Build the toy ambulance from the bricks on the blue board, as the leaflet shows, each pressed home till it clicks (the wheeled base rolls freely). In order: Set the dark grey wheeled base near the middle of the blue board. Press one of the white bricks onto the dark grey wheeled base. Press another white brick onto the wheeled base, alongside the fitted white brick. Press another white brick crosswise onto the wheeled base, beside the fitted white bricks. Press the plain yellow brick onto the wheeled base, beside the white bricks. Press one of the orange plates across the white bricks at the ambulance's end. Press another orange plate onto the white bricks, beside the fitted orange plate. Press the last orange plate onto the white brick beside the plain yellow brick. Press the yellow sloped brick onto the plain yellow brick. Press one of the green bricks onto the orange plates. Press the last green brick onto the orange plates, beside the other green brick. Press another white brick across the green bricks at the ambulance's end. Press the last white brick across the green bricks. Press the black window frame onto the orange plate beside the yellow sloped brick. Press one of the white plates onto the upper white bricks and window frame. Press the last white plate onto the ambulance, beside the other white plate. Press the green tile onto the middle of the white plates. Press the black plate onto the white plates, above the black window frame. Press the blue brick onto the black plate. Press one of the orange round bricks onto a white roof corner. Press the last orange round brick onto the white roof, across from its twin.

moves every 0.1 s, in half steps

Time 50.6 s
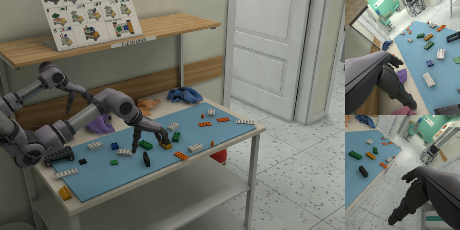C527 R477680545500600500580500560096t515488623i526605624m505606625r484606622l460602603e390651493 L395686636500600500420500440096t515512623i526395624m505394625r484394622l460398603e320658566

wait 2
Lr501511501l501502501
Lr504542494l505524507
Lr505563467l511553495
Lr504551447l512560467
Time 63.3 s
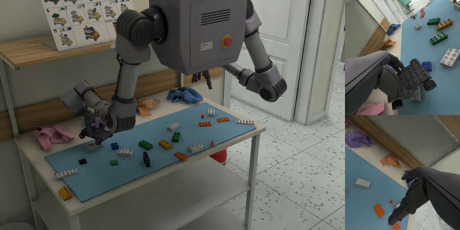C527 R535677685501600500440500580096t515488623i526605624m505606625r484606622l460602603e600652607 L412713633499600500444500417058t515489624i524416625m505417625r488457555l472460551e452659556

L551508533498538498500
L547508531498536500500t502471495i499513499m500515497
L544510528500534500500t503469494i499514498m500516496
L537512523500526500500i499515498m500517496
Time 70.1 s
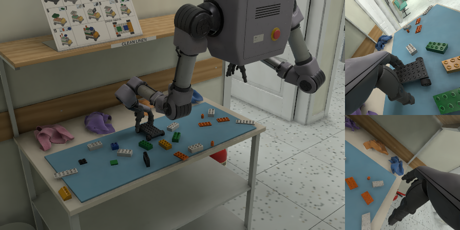C527 R581678707500600500440500580096t515488623i526605624m505606625r484606622l460602603e648652629 L465719657500600500443500418083t514503624i525404625m505405626r489460566l473462560e505660583

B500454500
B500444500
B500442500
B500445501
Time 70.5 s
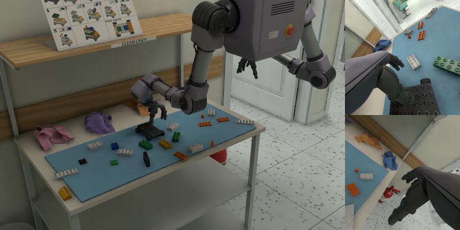C527 R599677720500600500440500580096t515488623i526605624m505606625r484606622l460602603e664652642 L482720670500600500443500418083t514503624i525405625m505405626r489460566l473462560e522660596

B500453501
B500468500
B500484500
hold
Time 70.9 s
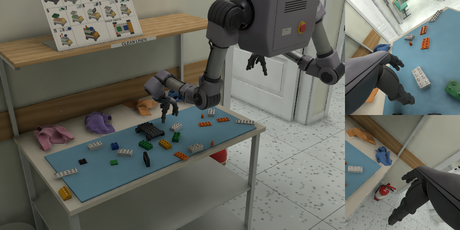C527 R611677729501600500440500580096t515488623i526605624m505606625r484606622l460602603e676652651 L495720679500600500443500418083t514503624i525405625m505405626r489460566l473462560e533660605

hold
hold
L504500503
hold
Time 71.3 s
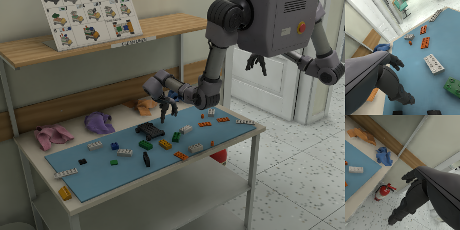C527 R610677728500600500440500580096t515488623i526605624m505606625r484606622l460602603e676652650 L494720678500600500443500418083t514503624i525405625m505405626r489460566l473462560e533660604

hold
L511494496500502500500t501499500i500501500m500501500
L526490490500506500500t501496500i500504500m500504500
L546492484500510500500t501495501i500502501m500502500
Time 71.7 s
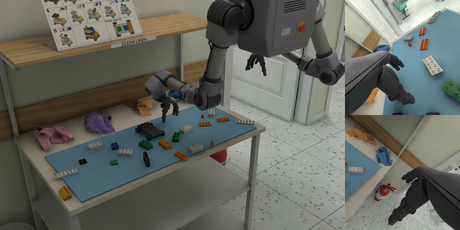C527 R610677728500600500440500580096t515488623i526605624m505606625r484606622l460602603e676652650 L496718677500600500442500419081t515501624i525406625m505406626r489460566l473462560e535660603

L558496480500514500500t500483501i499508501m500508500r500499498l500500498
L561500478500516500500t500499500i500501500m500501500r500499500l500501500
L554504481500514500500t500493500i500503500m500504500r500500499l500500499
L539508487500510500500t500507499i500497499m500497500r500501501l500500501
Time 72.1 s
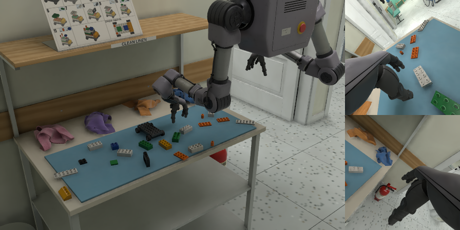C527 R610677728500600500440501580096t515488623i526605624m505606625r484606622l460602603e676652650 L508718673499600500434500425069t515493625i524410626m505410626r489459565l473463559e545661601

L528510491498506500500
Lr500500501
L504502499
hold
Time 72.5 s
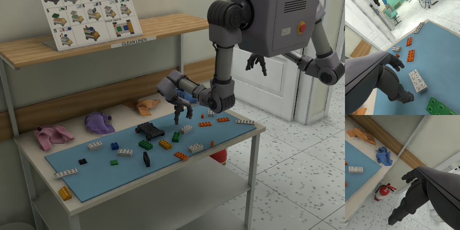C527 R610677728500600500440500580096t515488623i526605624m505606625r484606622l460602603e676652650 L511719672499600500432499427075t515498625i525408625m505408626r489460566l473462559e548661601

hold
L508508491
L515516482
L520524479
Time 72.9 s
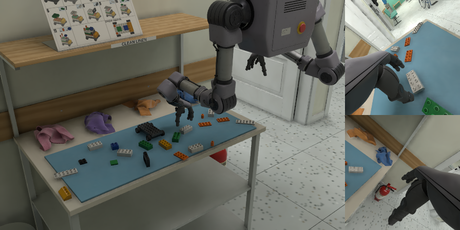C527 R610677728500600500440500580096t515488623i526605624m505606625r484606622l460602603e676652650 L513721670500600500432499427075t515498625i525408625m505408626r489460566l473462559e549661599

L517528483
L512532488
L505530493
L503526496
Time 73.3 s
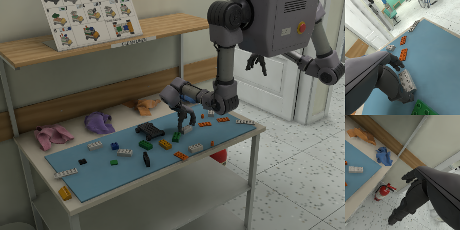C527 R610677728500600500440500580096t515488623i526605624m505606625r484606622l460602603e676652650 L515728668500600500432499427075t515498625i525408625m505408626r489460566l473462559e551662597

L500520500
L500512500
hold
hold
hold
